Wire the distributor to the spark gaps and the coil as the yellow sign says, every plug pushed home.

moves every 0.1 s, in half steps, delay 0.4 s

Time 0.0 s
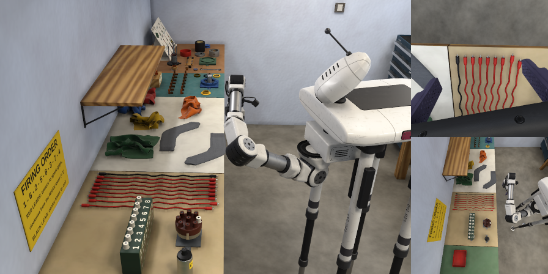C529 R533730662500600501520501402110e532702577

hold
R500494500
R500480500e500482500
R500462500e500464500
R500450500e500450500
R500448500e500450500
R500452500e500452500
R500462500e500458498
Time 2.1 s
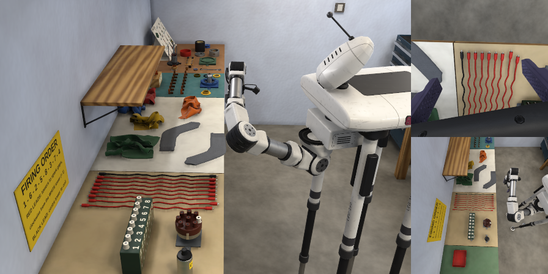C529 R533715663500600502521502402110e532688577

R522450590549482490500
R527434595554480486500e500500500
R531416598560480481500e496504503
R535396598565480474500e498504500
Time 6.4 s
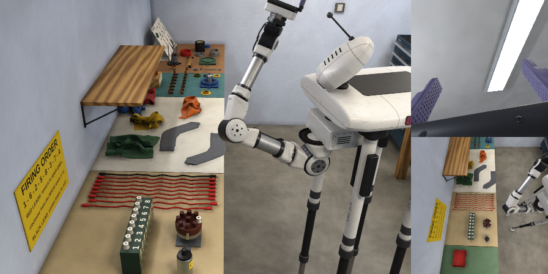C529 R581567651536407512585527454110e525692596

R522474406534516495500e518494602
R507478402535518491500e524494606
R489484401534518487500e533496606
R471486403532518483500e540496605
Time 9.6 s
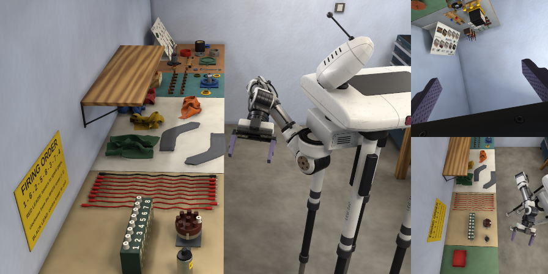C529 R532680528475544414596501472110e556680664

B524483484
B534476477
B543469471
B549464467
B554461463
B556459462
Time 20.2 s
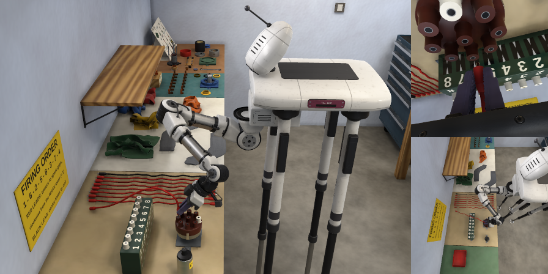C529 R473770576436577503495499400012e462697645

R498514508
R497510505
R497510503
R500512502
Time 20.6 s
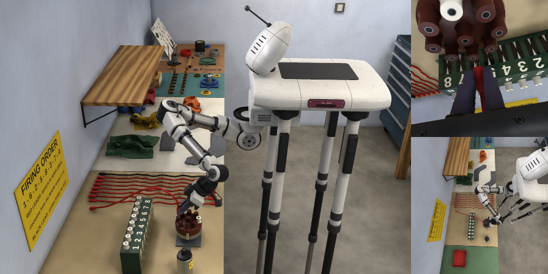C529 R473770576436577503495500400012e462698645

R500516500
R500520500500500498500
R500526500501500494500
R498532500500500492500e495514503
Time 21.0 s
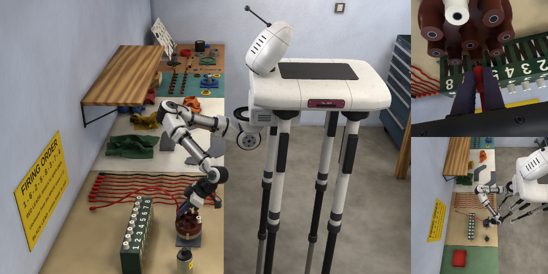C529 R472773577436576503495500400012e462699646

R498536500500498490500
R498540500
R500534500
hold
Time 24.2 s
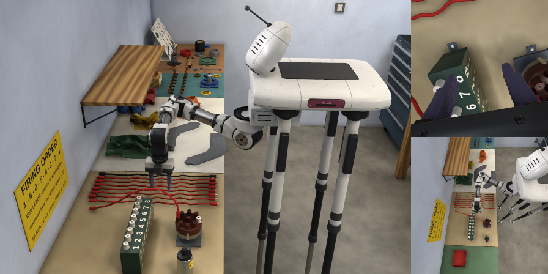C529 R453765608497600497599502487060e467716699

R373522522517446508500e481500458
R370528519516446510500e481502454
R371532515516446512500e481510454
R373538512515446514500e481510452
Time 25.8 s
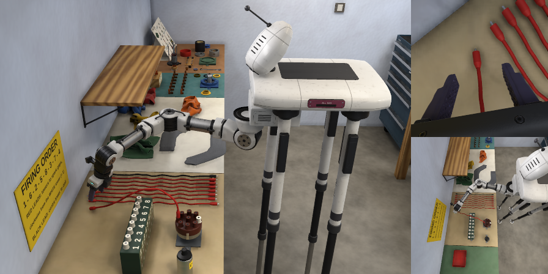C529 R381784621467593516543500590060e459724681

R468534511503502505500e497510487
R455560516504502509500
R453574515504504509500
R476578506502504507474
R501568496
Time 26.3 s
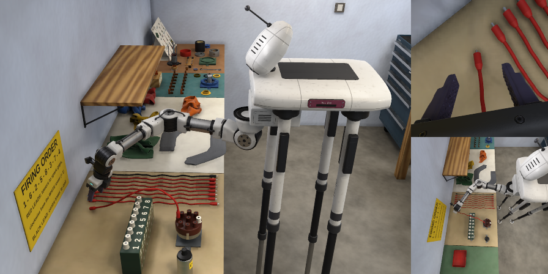C529 R379785621466593516543500590060e459724680

R514548493
R512530493
R507514496
hold
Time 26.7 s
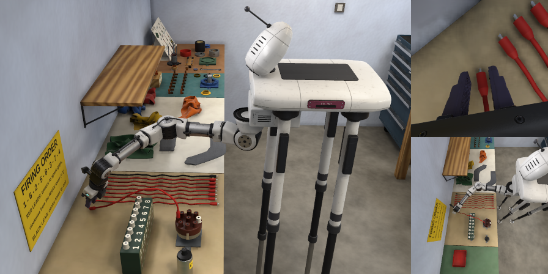C529 R373798624463591519545500589026e457731676

hold
R502508499500500500474
hold
R502508499499500498500
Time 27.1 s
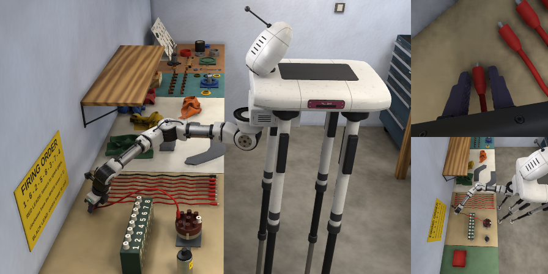C529 R375804623461590519545500589026e458735676

hold
hold
hold
hold
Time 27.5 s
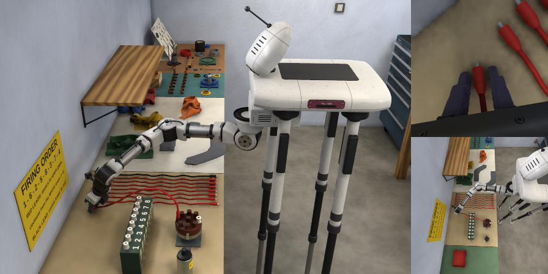C529 R375804623461590520545500589026e458735676

hold
hold
R506488493499498498500
R515470491496498493500e500480506
R528450486490498483500e500470508
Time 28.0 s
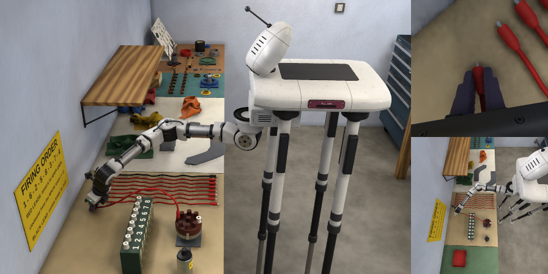C529 R375804623462590520545500589013e458735676

R546444482484498471500
R566446475483498461500
R579446472482498456500
R586444468480496456500
R588442470478496455500
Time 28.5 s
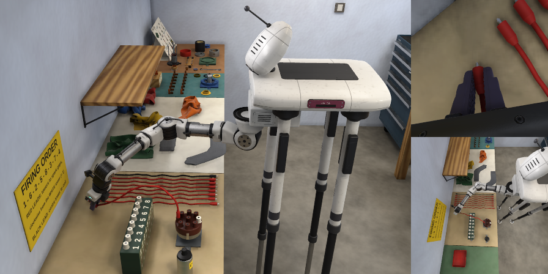C529 R378799621466593516544500590013e458731677

R588442470480496456500
R587442472480496456500
R588440470480496456500
R589438473481498454500
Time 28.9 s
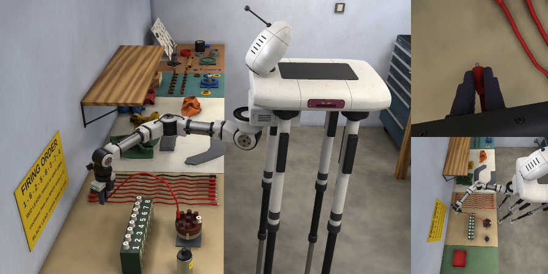C529 R392788616492600504543500590013e458729679

R590436471482498456500e500494502
R587440472483496459500
R579454474485496461500e500484508
R565476479484498463500e500502506
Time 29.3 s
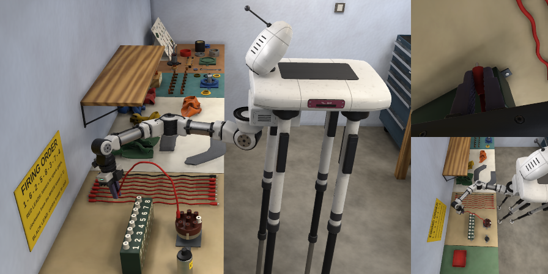C529 R407778611518598492541500591013e459730681

R543496486488500472500e501512504
R525512492492500482500e501526502
R510512494
hold
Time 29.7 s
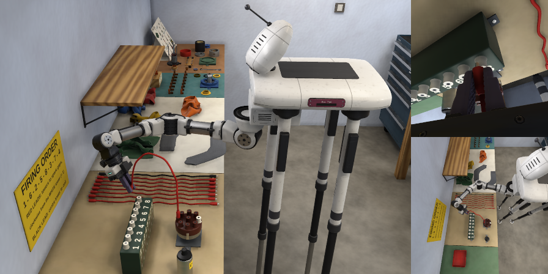C529 R426766604547586480539500592013e459730682

hold
R500500502500500500500
hold
R500504500
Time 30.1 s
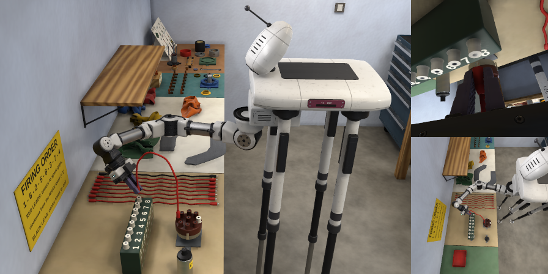C529 R432766602559577475539500592013e459733682

R500508498502500500500
R502512499
R502512500504500501500
R500512500
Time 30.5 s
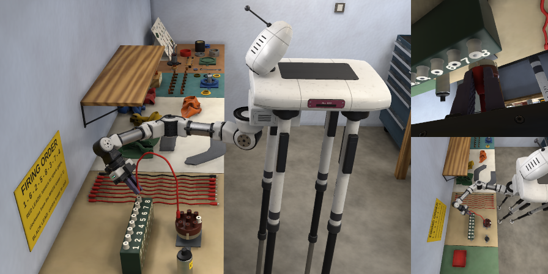C529 R432766602559577475539500592013e459733682

R500512500
R500514500
R502518500
R502524500
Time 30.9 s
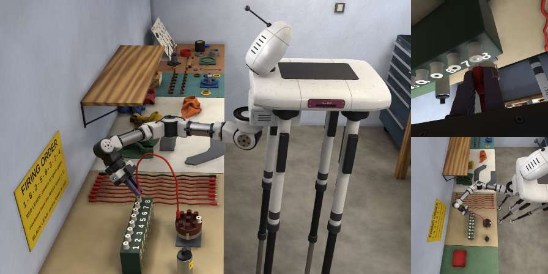C529 R433768602559577476539499592013e459733682

R502532499501500502500
R502538499
R502544499503500503500e503512505
R502544499e501512502
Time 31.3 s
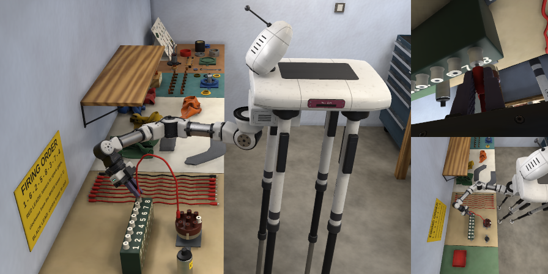C529 R432770602558578476539499592013e459734682

R502540499e501512502
Re501516502
hold
hold
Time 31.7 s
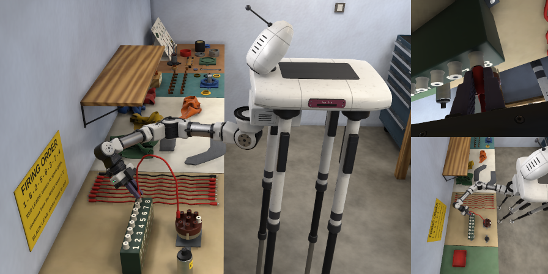C529 R432772602558578476539500592013e459735682

R500522500502500499500
R500508500503500497510
R500504502500500498507
hold
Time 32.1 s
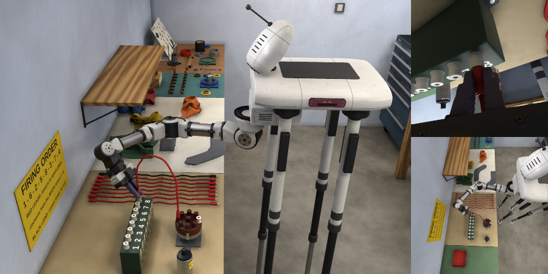C529 R432772602558578476539500592013e459735682

R500504500500500500500
hold
hold
R496500501
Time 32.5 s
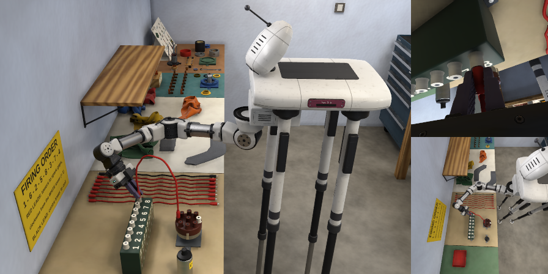C529 R432772602559577476539499592013e459735682

R482490508
R464478514501502502500e498476491
R461476515504518509500e503468513
R468482513510536517500
R481490518517556525500
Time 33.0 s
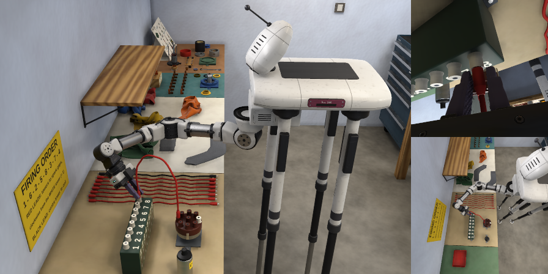C529 R432772602559577476539498592020e459735682

R494496525522566528504
R512502534526570527500e546454596
R530506538527568523511e547444584
R545512542530566520500e549434570
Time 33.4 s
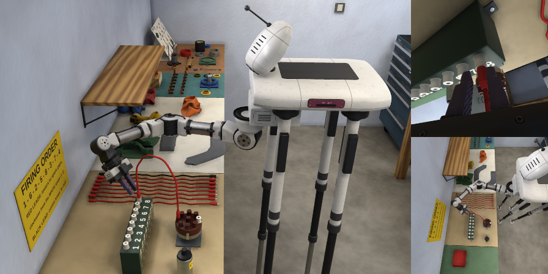C529 R426768605552581472550498587020e460730684

R555514543531566516505e545432552
R564518543534564511500e537430532
R569518538533562506500e530426514
R576522535534562502500
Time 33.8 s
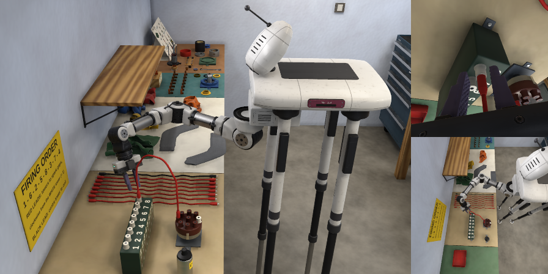C529 R426768610525592470580498560028e467722701

R581522532535562498500e507456489
R585524529536560495500e492482482
R588524526535560492500e482506479
R589524524534560488500e479514478
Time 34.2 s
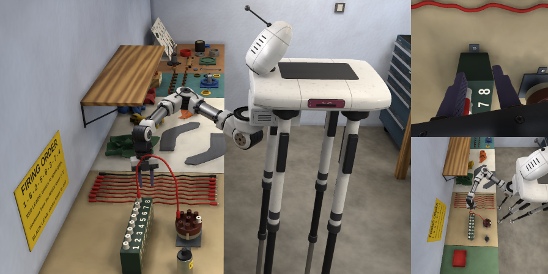C529 R437770619503599485598500519036e475708709

R592522521532560485500
R594522519530560481500
R599522516528560478500
R599524514524560477500e491506485
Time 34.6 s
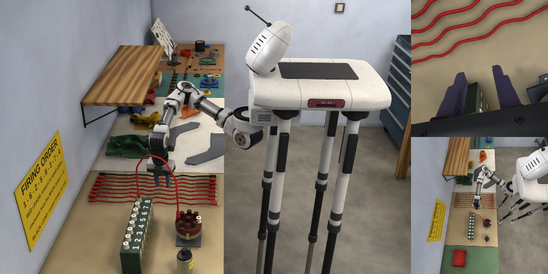C529 R456775626503599511596500472036e475702706

R600524510523560475500e495506495
R599524508519560472500e500516508
R599524506515560471500e505528522
R592526504514560468500e510538535
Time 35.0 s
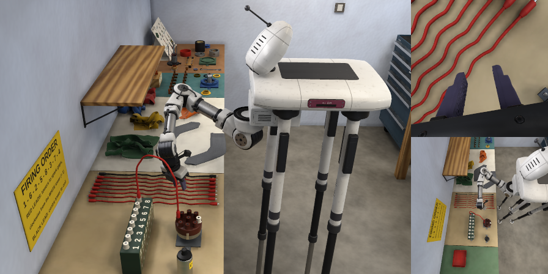C529 R475780629522594526577500436036e472703702

R582528502510560467500e518544546
R560532498506558468500e524550551
R542530496503552472500e527548550
R522524493501540478500
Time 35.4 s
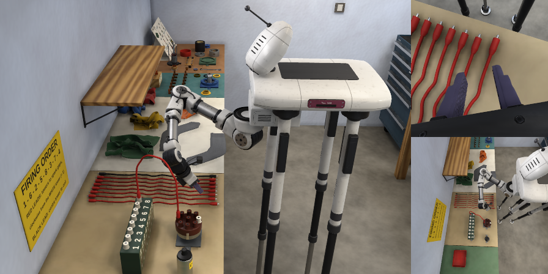C529 R495785631548584524544500410036e472706703

R510518494500528484500
R503512497500516492500
hold
hold
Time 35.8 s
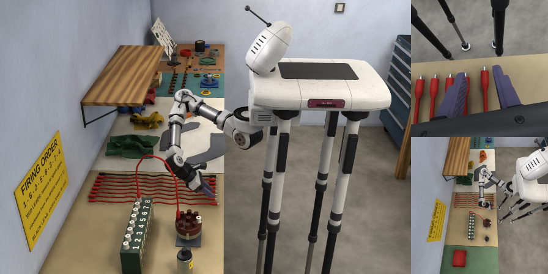C529 R508791631571571504506500400036e476715712

hold
R500516500500498498497
R501532502499496498500
R501544502499496498500
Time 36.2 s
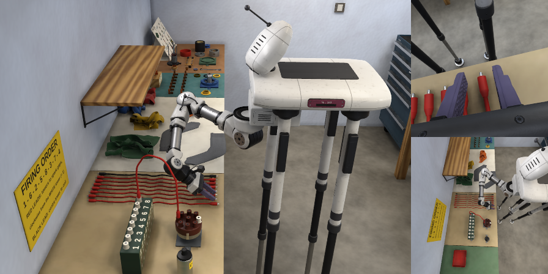C529 R510794631576565494492500400036e478720716

R501544502500496498500
R500536500500498500493
R500524500
R500512500500500500500
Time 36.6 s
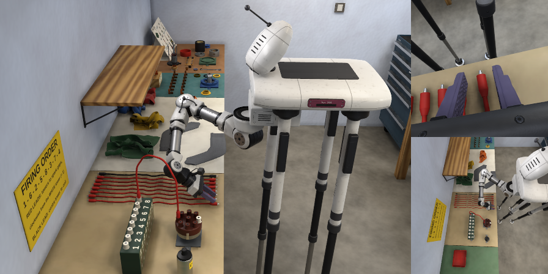C529 R510797631577564495494500400036e477722715

hold
hold
R500502500500500502474
hold
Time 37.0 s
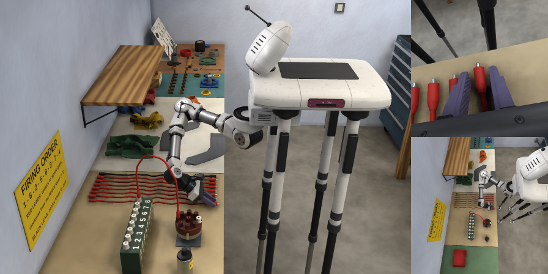C529 R510804631577564496495500400026e476727714

hold
hold
hold
hold
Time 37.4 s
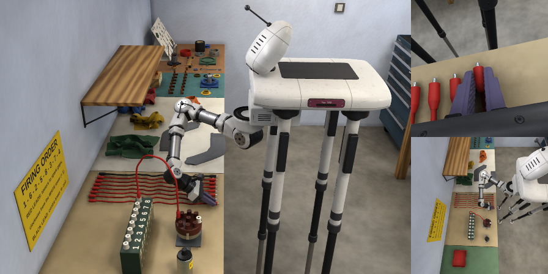C529 R510804631577563497496500400013e476727713

R494482499
R486460497499500504500e504466501
R478434488502500509500e502442499
R475418475502498515500e496432483
R481410452503498521500e488426466
R487412435504498526500e481420450
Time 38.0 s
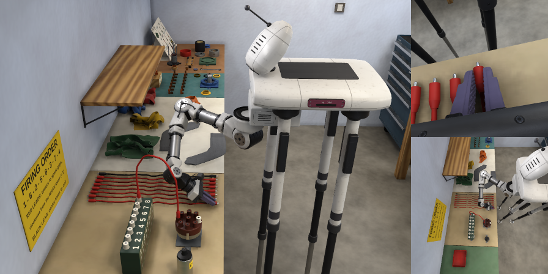C529 R509802631577564496495500400012e476727714

R494414426505502528500e480438448
R499418430504506532500e485454453
R507430430503510538500e481478458
R512446427500514541500e478482449
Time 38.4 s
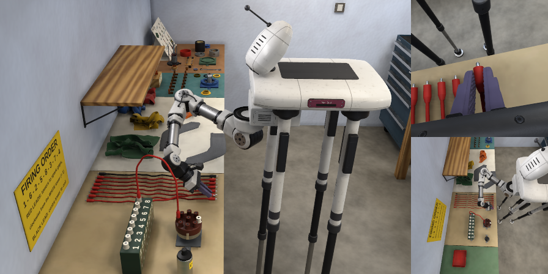C529 R505786624569573498496501400012e475714711

R513464421499512545500e472472429
R506476419500510549500e470462406
R493486420502506552500e469468391
R476490422502504552500e473478384
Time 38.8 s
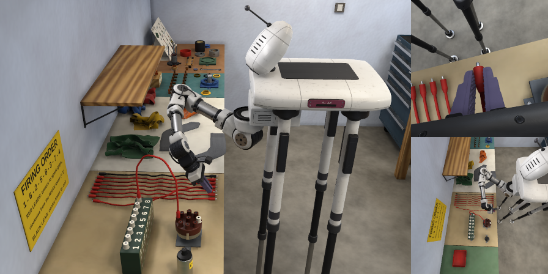C529 R505770610549587498492503400012e472703701

R458496428504500552500e479488386
R445496433505496555500e482496388
R432500440507494555500e486508398
R425502444507492555500e488516406
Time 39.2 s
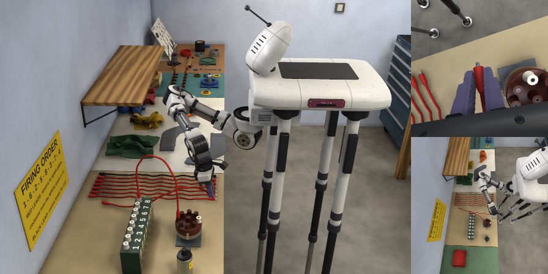C529 R505766594517599497486499401012e466697683

R424506450507492553500e494516416
R425508453507492553500
R431516462506494549500
R441520473505496545500
